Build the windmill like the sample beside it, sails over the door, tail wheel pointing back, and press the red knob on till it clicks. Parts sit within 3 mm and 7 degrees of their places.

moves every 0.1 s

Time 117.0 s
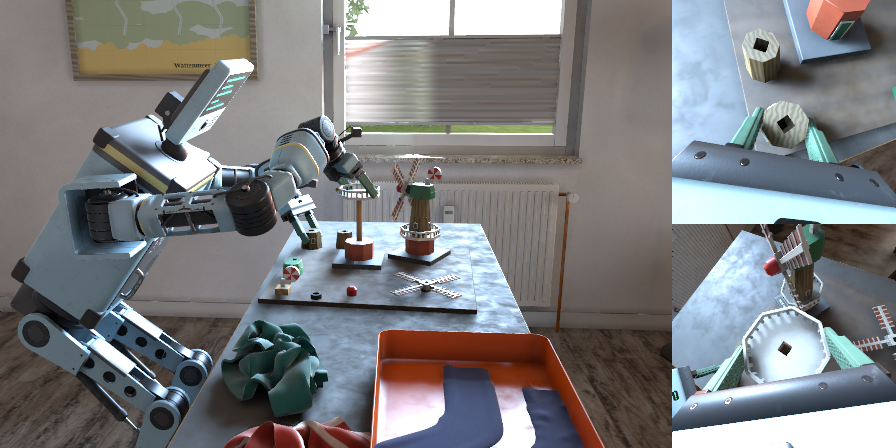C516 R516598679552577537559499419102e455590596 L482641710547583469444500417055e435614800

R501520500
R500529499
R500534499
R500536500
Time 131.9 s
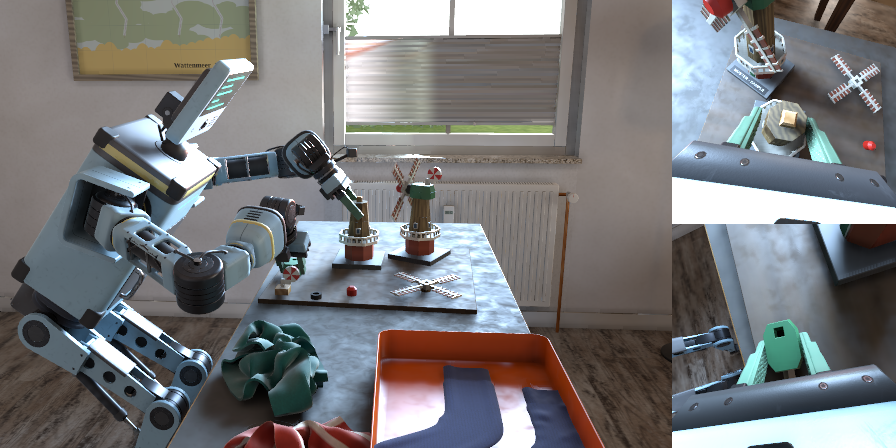C516 R472644653512584553598500478043e433618557 L516613676564576491486501401060e464591754

hold
L497496500
L492489501
R500495500 L487483502
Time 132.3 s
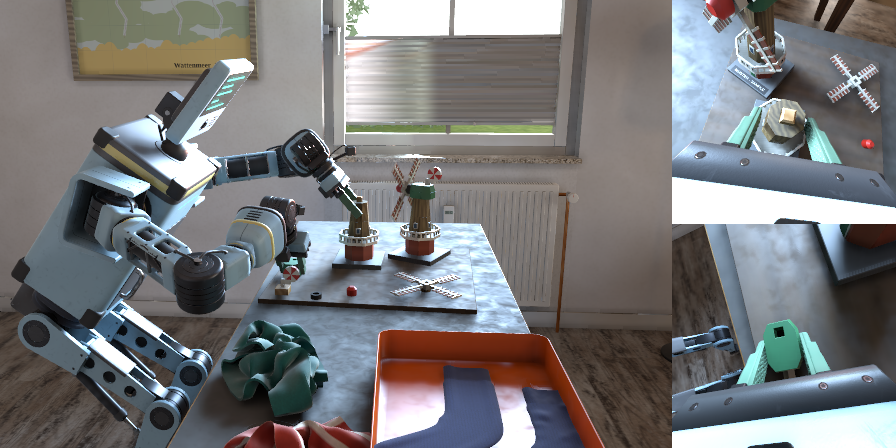C516 R472644653512584553598500478043e433618557 L514611676565576491486501401060e464590754

R500485500 L482479502
R501481500500502500500 L481477502
R501485501500506500500 L483478502500499498500
R503489501500511500500 L486483504500498494500
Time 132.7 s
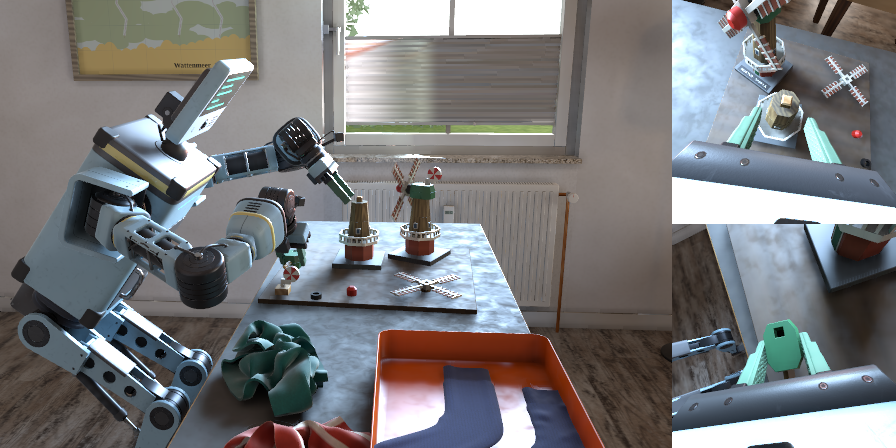C516 R472638653514584553597500474043e434615557 L507602677566575492487501401060e464585755

R505488502500515500500e505489502 L489487508499496489500e496491509
R506485504500518500500 L491493515498495486500
R507484505500518500500 L492501522499495484500
R508484506499518500500 L494509532499495484500
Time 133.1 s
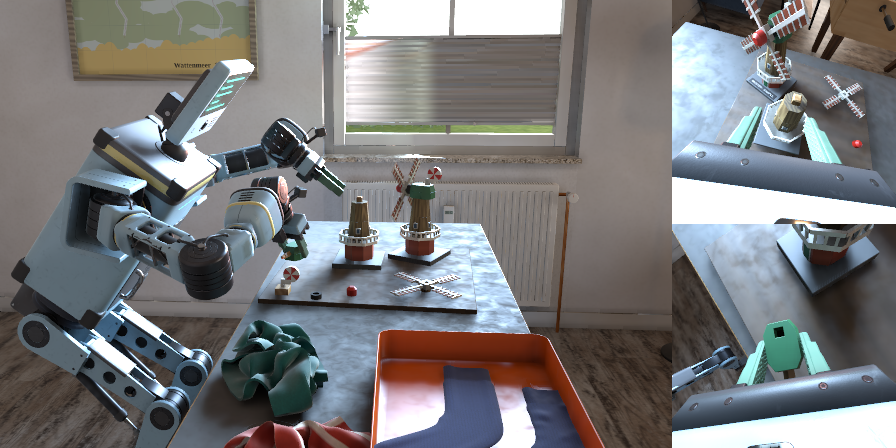C516 R474632654525584548589501454043e437610559 L503598682577563494492500400060e462584762

R509485506499519500500 L498516540499495487500
R509485506500519499500 L504516546499497492500
R509485506500518500500 L511511548500500499500e476511547
R510484507500518500500 L517504548501502506500e472503546
